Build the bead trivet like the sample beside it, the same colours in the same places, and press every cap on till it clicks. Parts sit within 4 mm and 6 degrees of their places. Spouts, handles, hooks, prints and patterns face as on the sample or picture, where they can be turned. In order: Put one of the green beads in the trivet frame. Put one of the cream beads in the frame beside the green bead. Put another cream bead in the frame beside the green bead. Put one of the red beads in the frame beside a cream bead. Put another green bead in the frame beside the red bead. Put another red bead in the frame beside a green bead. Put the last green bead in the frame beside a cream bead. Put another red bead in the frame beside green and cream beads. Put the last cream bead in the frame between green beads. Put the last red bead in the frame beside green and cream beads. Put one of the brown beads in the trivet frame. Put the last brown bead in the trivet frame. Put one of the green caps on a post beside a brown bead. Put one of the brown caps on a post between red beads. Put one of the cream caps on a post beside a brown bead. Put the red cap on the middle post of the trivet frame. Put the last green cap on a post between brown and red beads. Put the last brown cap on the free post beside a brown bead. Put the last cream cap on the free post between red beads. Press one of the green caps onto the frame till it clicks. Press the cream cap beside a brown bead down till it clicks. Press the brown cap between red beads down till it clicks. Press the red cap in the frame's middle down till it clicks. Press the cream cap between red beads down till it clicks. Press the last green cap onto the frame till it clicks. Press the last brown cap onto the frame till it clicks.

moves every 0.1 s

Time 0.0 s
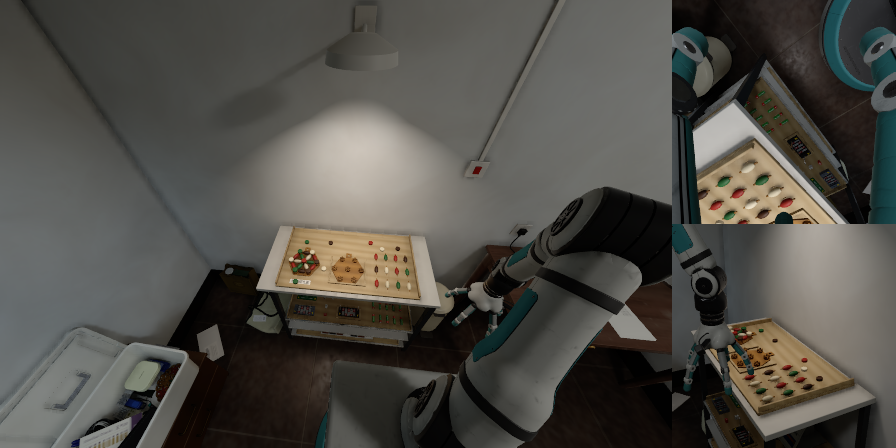C545 R623700339500600500401500510158t500410647i585472647m553573647r447573647l415472647e587552297

R500499499
B503501500
B509505500
B518511501
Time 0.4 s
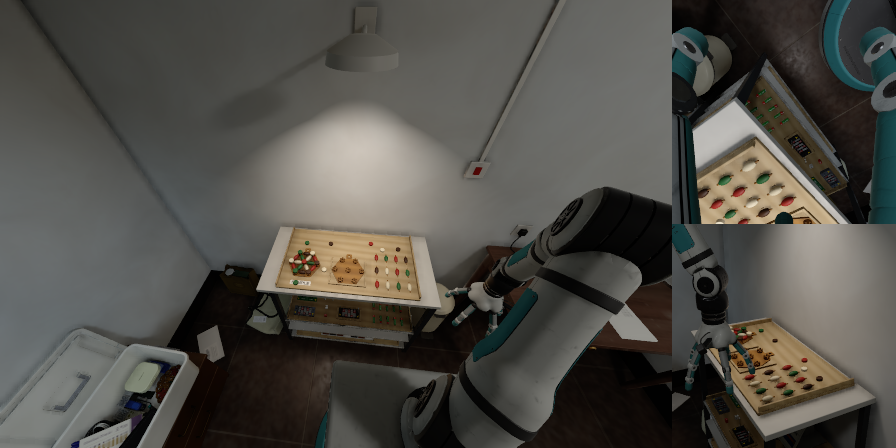C545 R623700340500600500401500510158t500410647i585472647m553573647r447573647l415472647e586552298

B528516501
R497500502 B536520501
B541524501
B545526502
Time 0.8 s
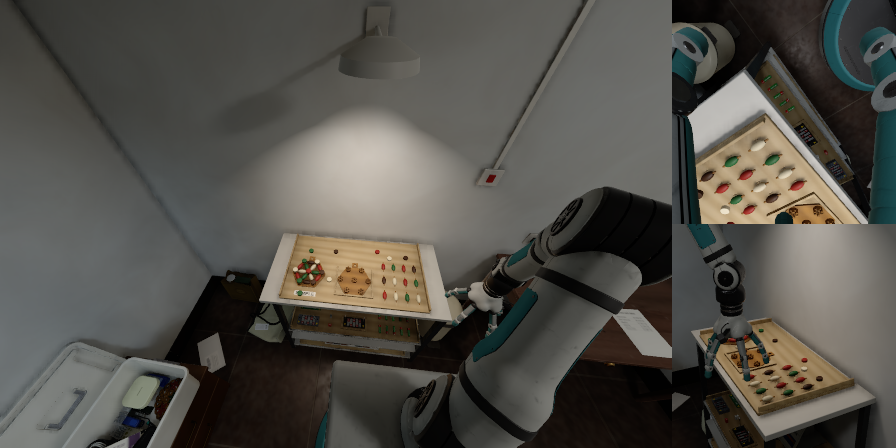C545 R623700339500600500400500510158t500410647i585472647m553573647r447573647l415472647e587552295

B547527502
B548527502
B546527501
B543525501
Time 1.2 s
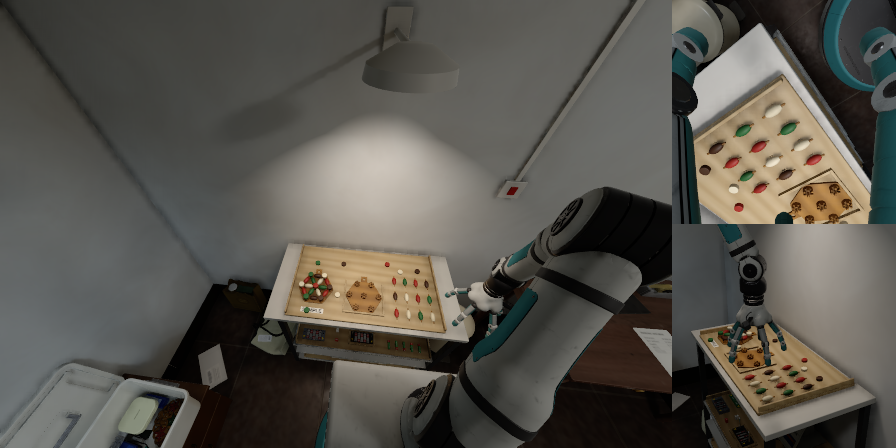C545 R623700339500600500401500510158t500410647i585472647m553573647r447573647l415472647e587552297

B537521501
B531517501
B523513501
B514508501
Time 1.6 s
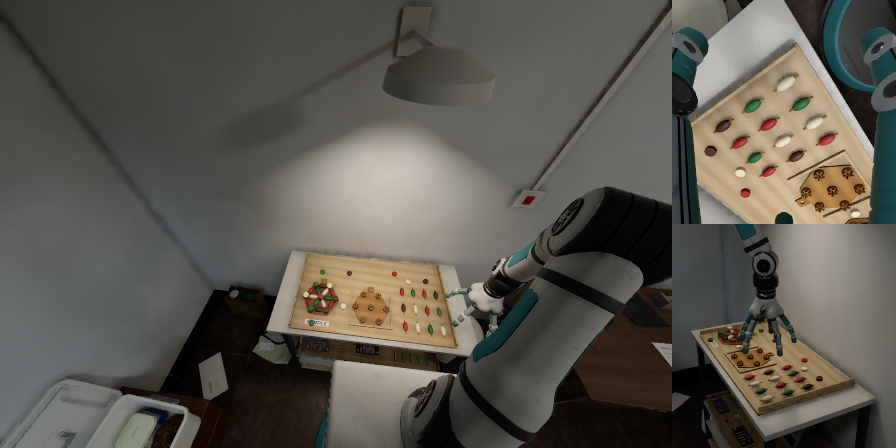C545 R623700338500600500401500510158t500410647i585472647m553573647r447573647l415472647e587551295

hold
hold
hold
hold
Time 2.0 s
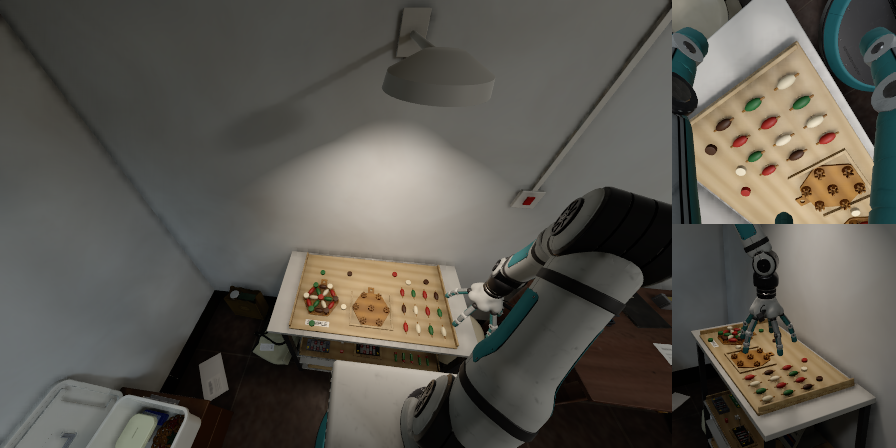C545 R623700339500600500401500510158t500410647i585472647m553573647r447573647l415472647e586551298

hold
hold
hold
hold
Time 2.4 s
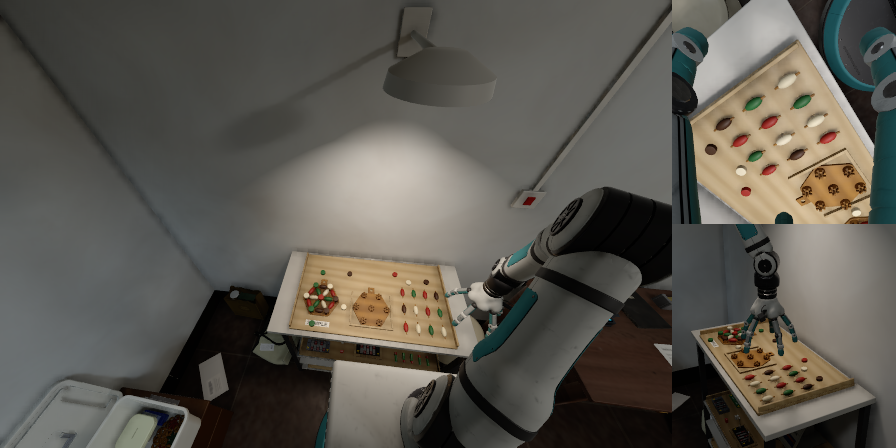C545 R623700339500600500400500510158t500410647i585472647m553573647r447573647l415472647e587552297

hold
R500502499
R500507499e500508501
R499514499e499516500
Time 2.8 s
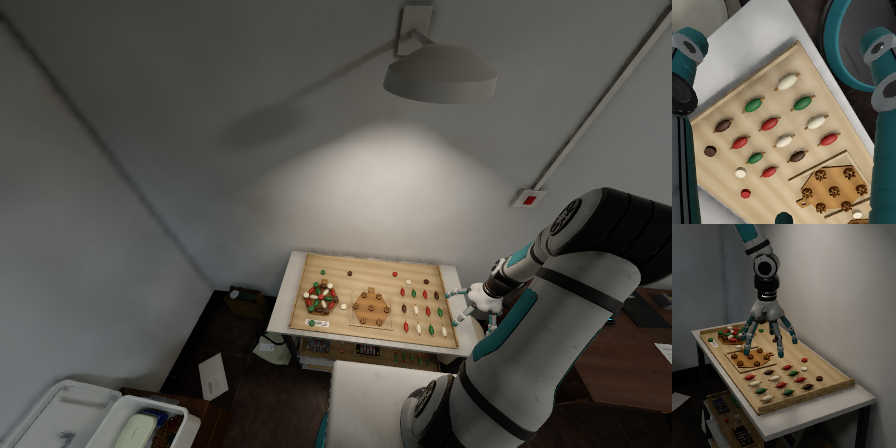C545 R623700339500600500401500510158t500410647i585472647m553573647r447573647l415472647e587551298

R499521499e500521500
R500525499e502524503
R500523499e502523502
R500519499e500520500
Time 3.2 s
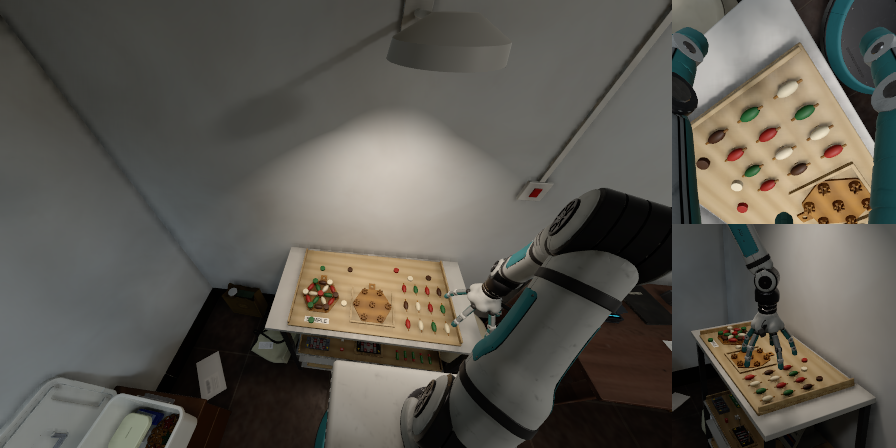C545 R623702339500600500401500510158t500410647i585472647m553573647r447573647l415472647e587553298

R499518499e499519499
R499519499e500520500
R500519499e500520500
R500519499e500520500
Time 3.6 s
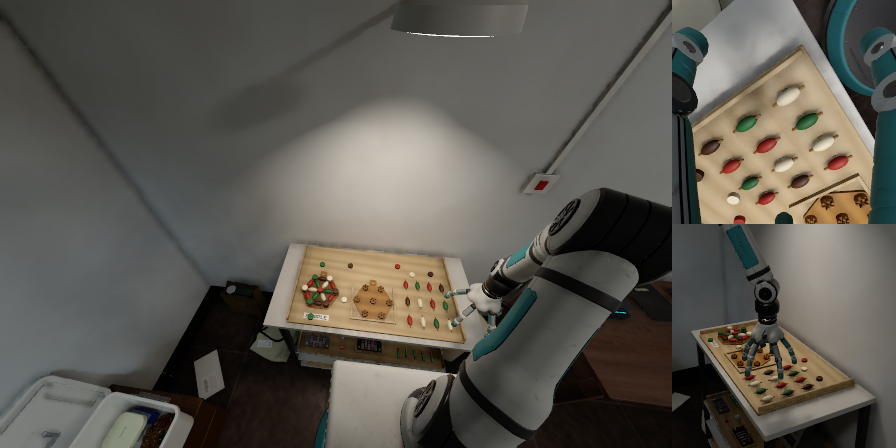C545 R623702339500600500401500510158t500410647i585472647m553573647r447573647l415472647e587553298

R500519499e500520499
R499516499e498519498
R499511499e497514497
Re498507498
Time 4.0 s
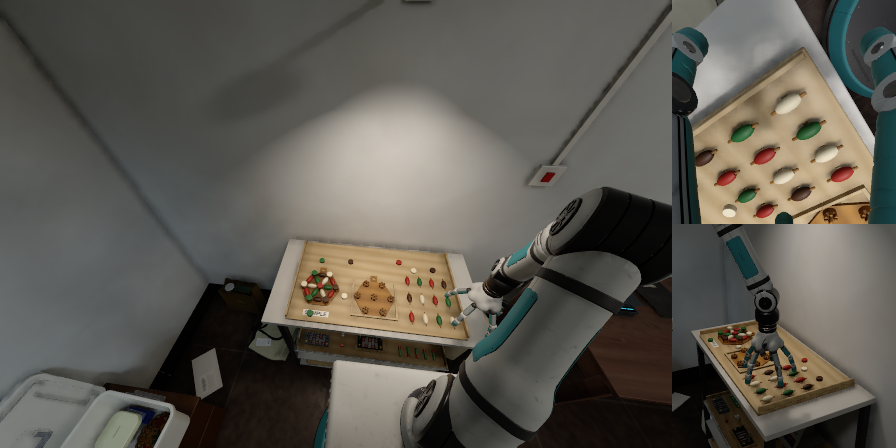C545 R623700339500600500401500510158t500410647i585472647m553573647r447573647l415472647e587551298

hold
hold
R500500499
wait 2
Ri505498498l495498498
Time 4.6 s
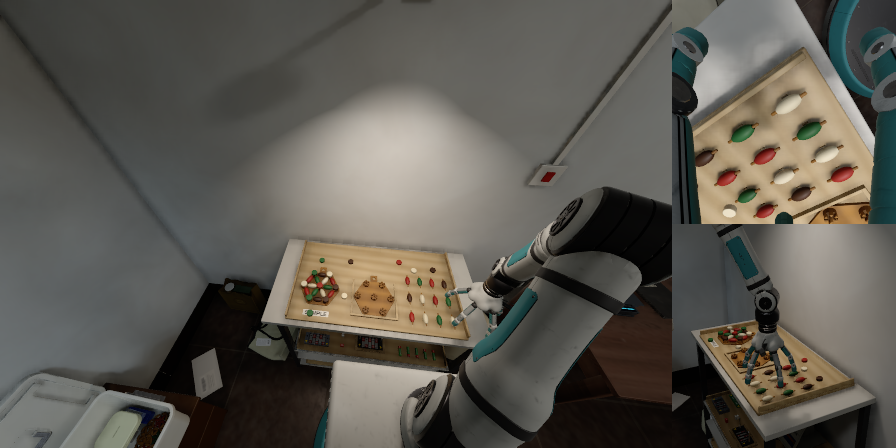C545 R623700339500600500401500510158t500410647i585472647m553573647r447573647l415472647e586552297

Ri514496493l486496493
Ri518494490l482494490
Ri520494486l480494486
Ri515495489l485495489
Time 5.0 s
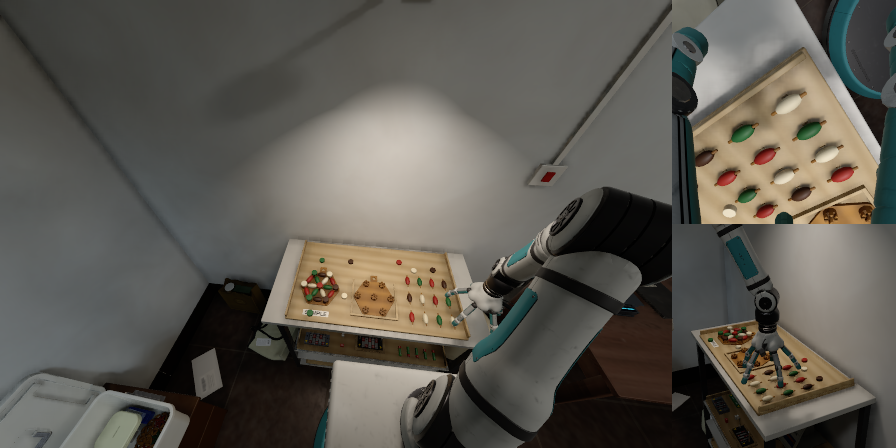C545 R623700339500600500401500510158t500410647i600467639m553573647r447573647l400467639e587552298

Ri510497492l490497492
hold
hold
R499501499t500502500m499498500r501498500
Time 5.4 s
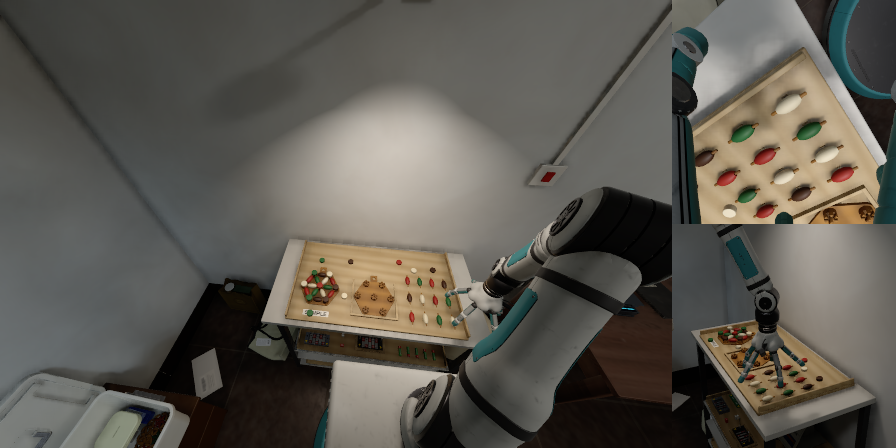C545 R623700339500600500401500510158t500410647i613463629m553573647r447573647l387463629e587552298

R497503499t500505500m497496500r503496500
R495505500t500508500m495493500r505493500
R494506501t500510500m494492500r506492500
R493507500t500510500m494492500r506492500
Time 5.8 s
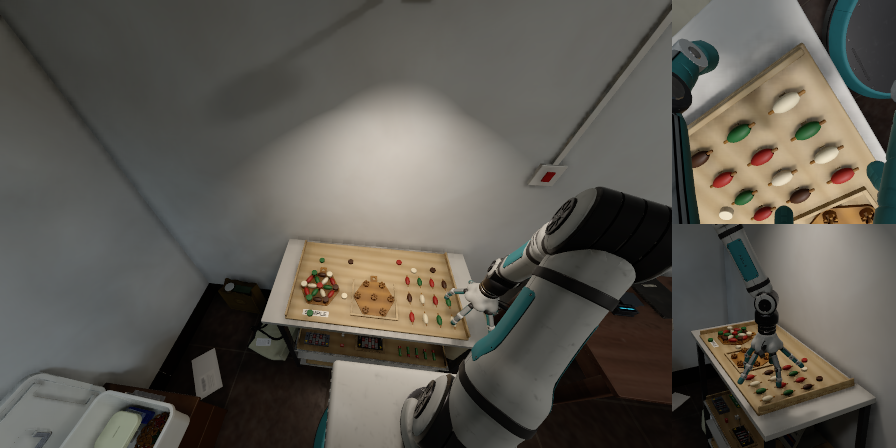C545 R621702340500600500400500510142t500421647i613463629m546564647r454564647l387463629e587553299

R492508500t500508500m494492500r506492500
R492508501t500506500m494491500r506491500
R492508501t500505500m494491500r506491500
R492508501t500506500m494491500r506491500
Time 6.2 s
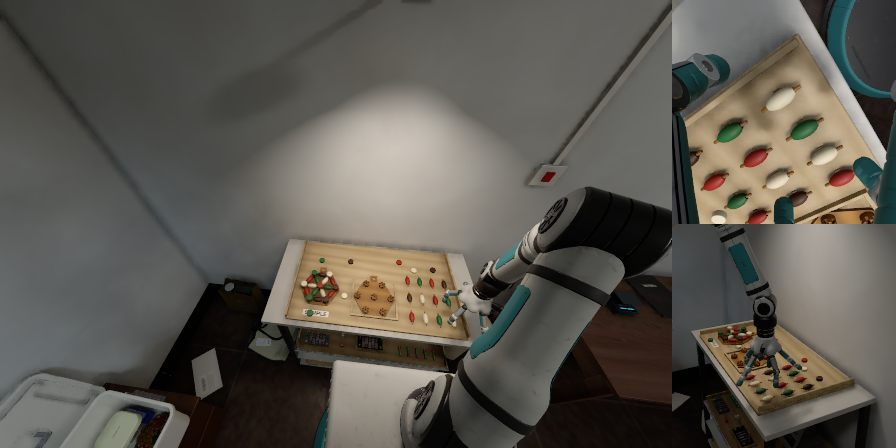C545 R618706340500600500400500510119t500429647i613463629m539553647r461553647l387463629e587554301

R492509501t500507500m493491500r507491500
R492509500t500508500m493491500r507491500
R492508500t500508500m493491500r507491500
R493508501t500508500m493491500r507491500
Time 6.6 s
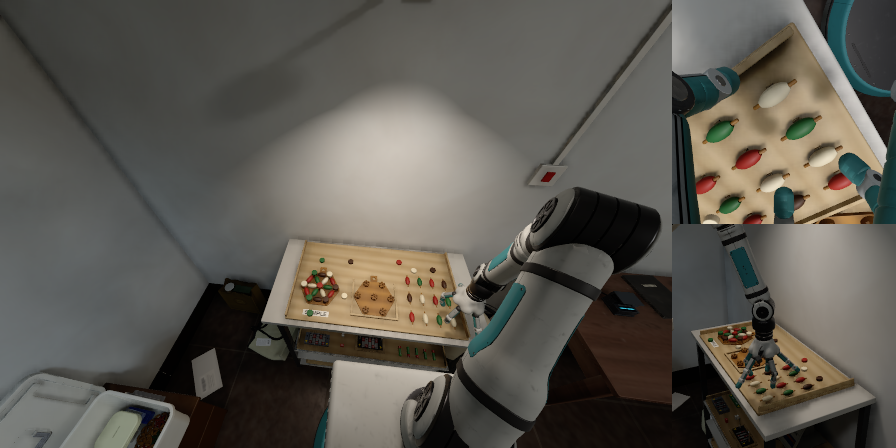C545 R614710341500600500400500510095t500439647i613463629m531543647r469543647l387463629e587556304

R492509501t500508500m493491500r507491500
R492509501t500508500m493491500r507491500
R492508501t500509500m493490500r507490500
R492508501t500510500m493490500r507490500
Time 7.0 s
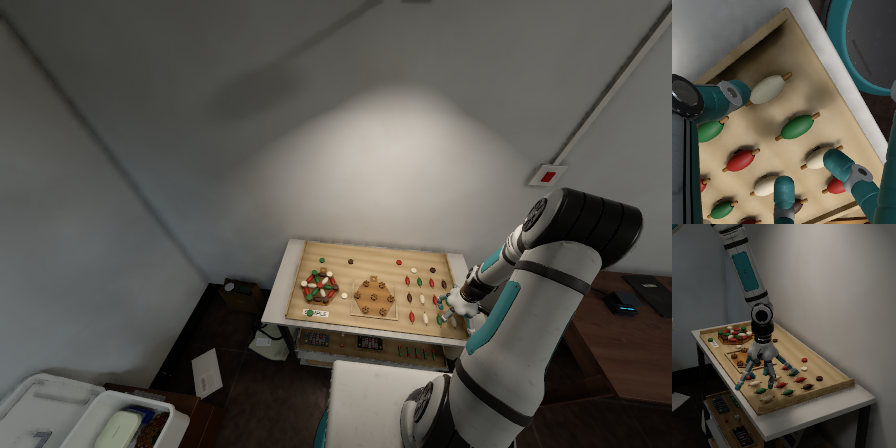C545 R611714342500600500400500510070t500450647i613463629m523532647r477532647l387463629e587559307

R492508500t500511500m497495500r503495500
R492509500t500511499m497496499r503496499
R493508501t500511499
R493507501t500506500
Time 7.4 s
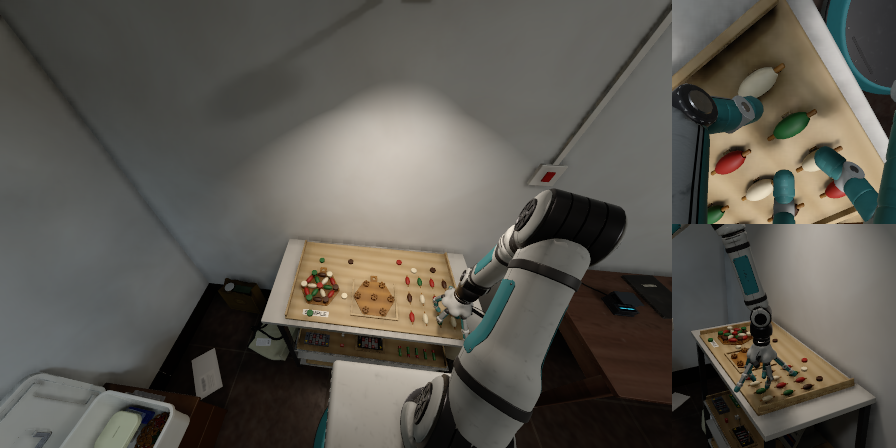C545 R608718342500600500401500510052t500463646i613463629m519527646r481527646l387463629e586561310

R494506501t500505500m499499500r501499500
R495505500t500501500
R496504500t500507497i498500501m496494498r504494498l502500501
Rt500501500i499500500m500499500r500499500l501500500
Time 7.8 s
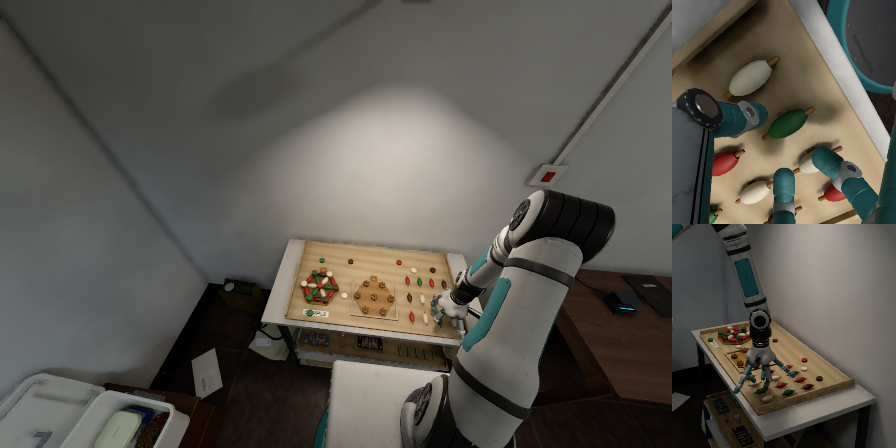C545 R606721343500600500401500510044t500469645i611464630m517524646r483524646l389464630e586563312

Rt500503499m499498499r502498499
Rt500508497i497501503m496494497r504494497l503501503
Rt500500501i501500499m501502501r499502501l499500499
Rt500497502
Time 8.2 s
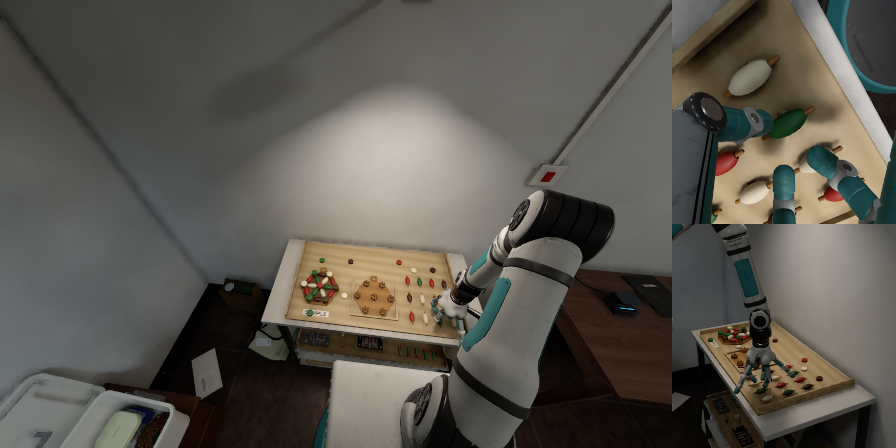C545 R606721343500600500401500510040t500471645i611464631m516522645r484522645l389464631e586563312

hold
hold
R500499498i501500500r499501500l499500500
hold
hold
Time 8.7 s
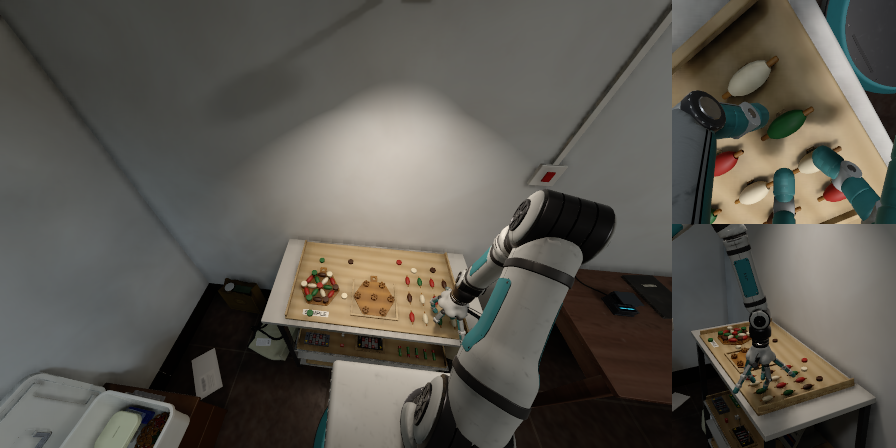C545 R606721342500600500400500510047t500468647i614463629m518525647r481526647l386463629e586563312

hold
R498510500500501500500t500503500m498497500r502497500
R497520501t500507500m496494500r504494500
R497521501t500510500m494492500r506492500
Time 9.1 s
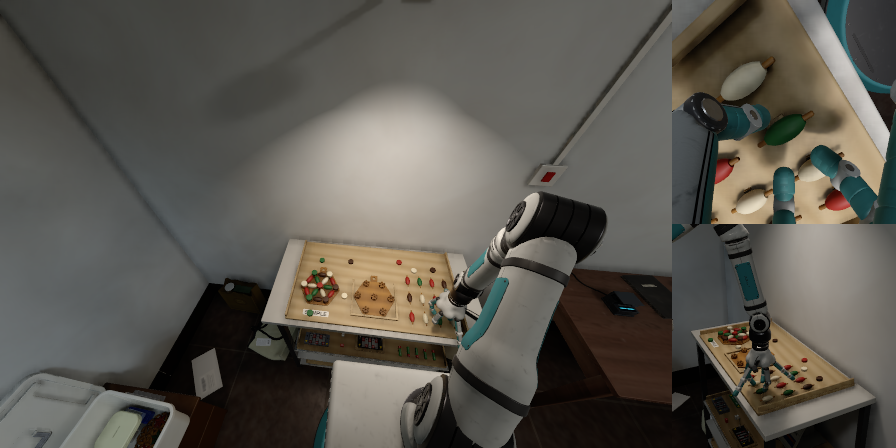C545 R605725343500600500401500511042t500471647i613464629m517523647r483524647l387464629e587566315

R498516500t500511500m493491500r507491500
R499511499501500499500t500511500m493491500r507491500
R500506499t500503498m498497498r502497498
Rt500501500m499498500r501499500
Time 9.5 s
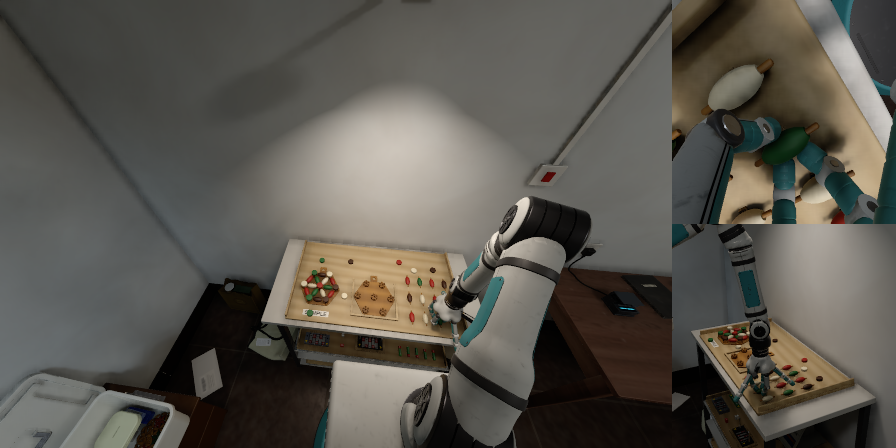C545 R605730343500600500401500511020t500482647i613464629m510515647r489515647l387464629e588570317

R501501499500500500500t500501499m499498499r500499499
Rt500506498i499500501m498496499r503496499l501500501
Rt500510495i496501504m496493496r505493496l504501504
R500499500t500512494i493502506m495491495r506492495l507502506
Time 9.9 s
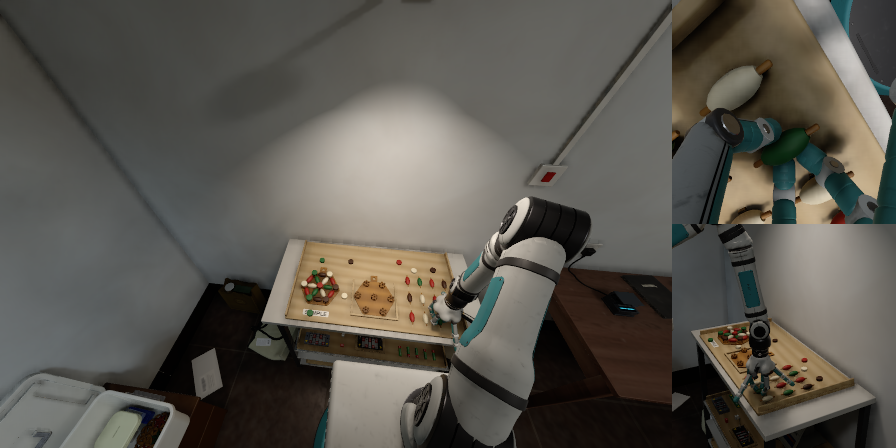C545 R605731343500600500401500511018t500483646i612464630m510515646r490514646l388464630e589571317

R500490500t500510495i493502506m495491495l507502506
R499481500i494502505l506502505
R492477501500502500500i494502505l506502505
R483478502500504500500i494502504l506502504
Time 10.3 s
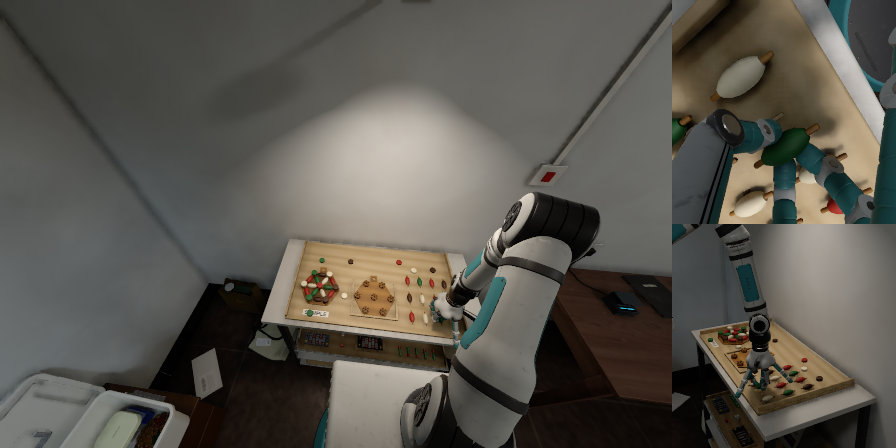C545 R603724343500600500401500512017t500484646i604466637m510514646r491514646l396466637e585565315

R472482506500506500500
R463488509500508500500
R456494511500509500500i496501503r504492496l504501503
R452497511500510500500i494502503l506502503
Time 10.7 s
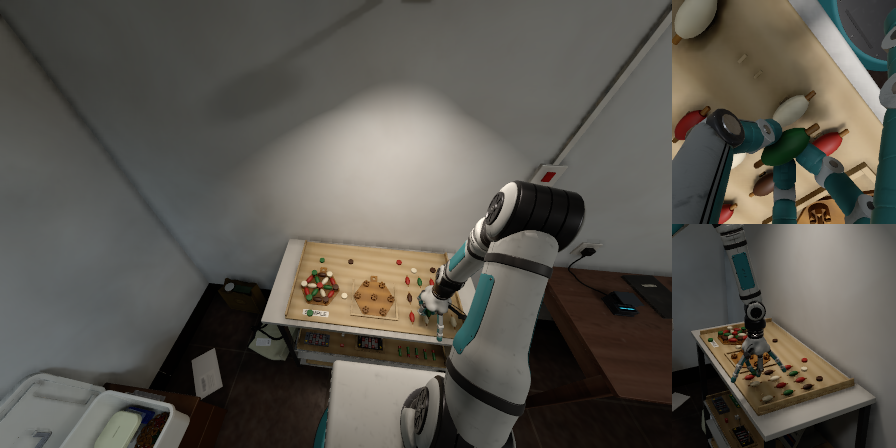C545 R591719346501600500402501521017t500484646i599468640m509514646r491514646l401468640e575560316

R450498511500511501500i496501502l504501502
R451498512500511501500t500510495i499500500l501500500
R451499512500511501500i497501501l503501501
R451500512501511501500
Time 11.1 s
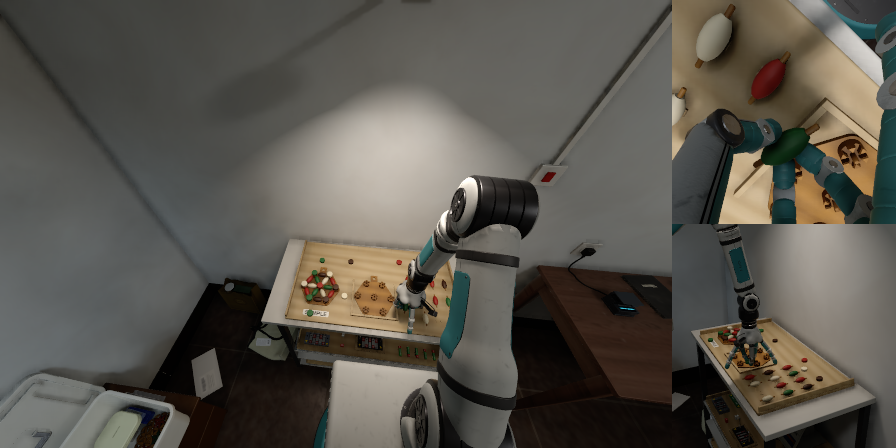C545 R567719352501600499408501539017t500483646i594469643m509514646r491513646l406469643e561560319

R451500511501511501500
R452500511500511500500i497501501m496491496l503501502
R455503510500510500500
R460505510500509501500
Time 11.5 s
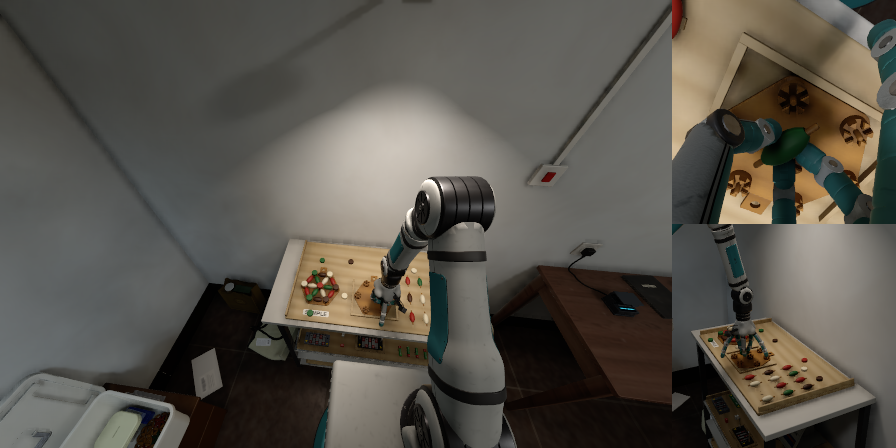C545 R546719358502600500415502553017t500483646i590471645m510514646r491513646l410471645e547561322

R470506507500507501500
R480505505501504501500
R490503501500502501500
R498501500500501501500
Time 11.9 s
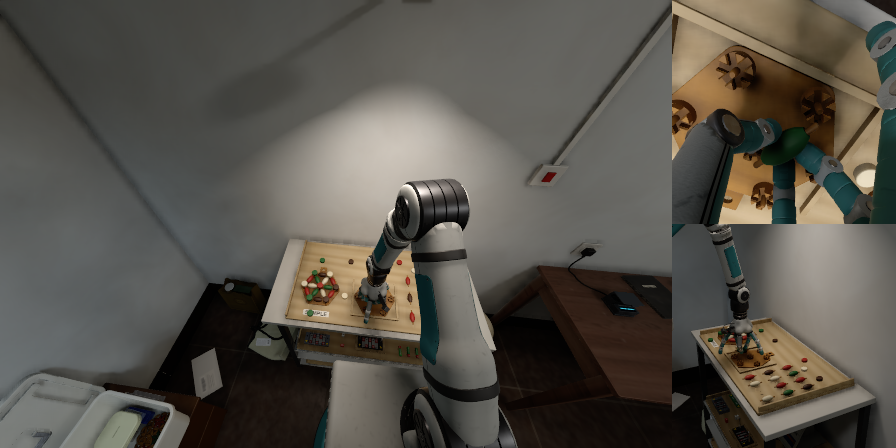C545 R536722360501600500419501559017t500483646i589471645m510514646r491513646l411471646e541564323

hold
R501499499
R501500499
R502505499500502500500
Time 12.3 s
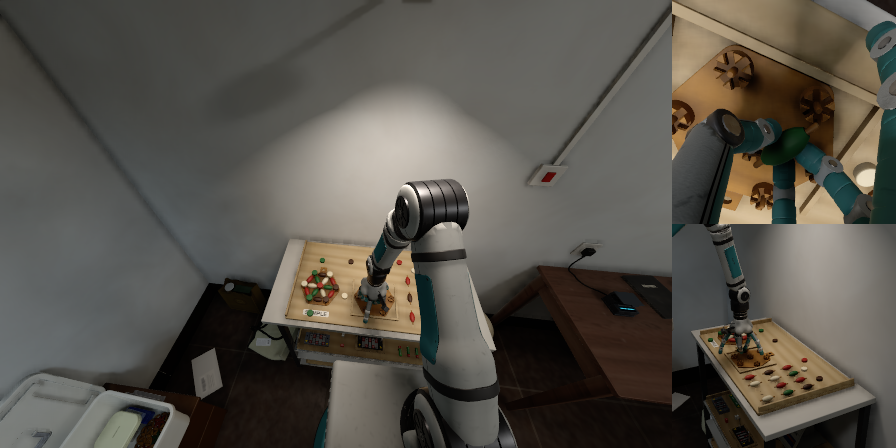C545 R536722360500600500420501559017t500483646i589471645m510514646r491513646l411471646e541564324

R503511500500504500500
R502513500
R501511500501501500500
R501507499
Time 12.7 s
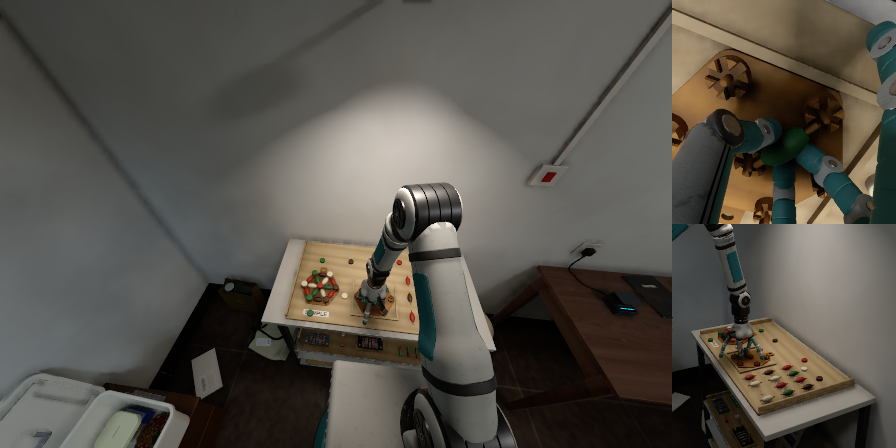C545 R536727360500600500422501562017t500483646i589471645m510514646r491513646l411471646e541568327

R501504498
R501501499
hold
hold
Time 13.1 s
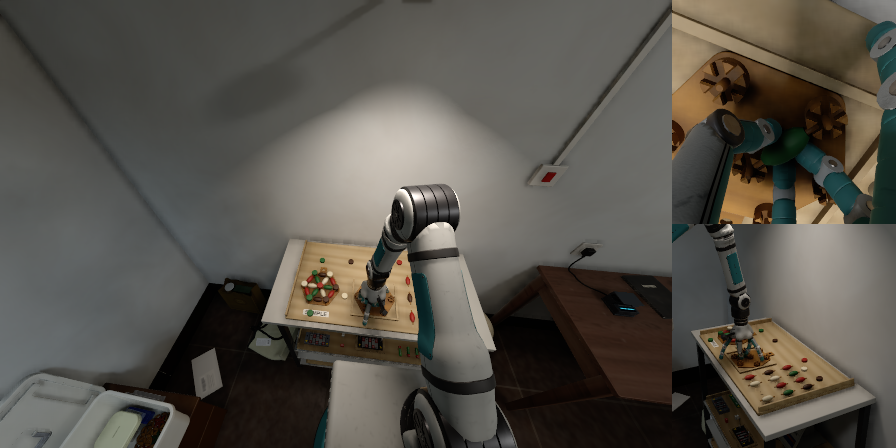C545 R537729360501600500422500562017t500483646i589471645m510514646r491513646l411471646e541569327

hold
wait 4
R501500499t500505498m498495498r502496498
Rt500499500m500499500r500499500
Rm500501500r500501500
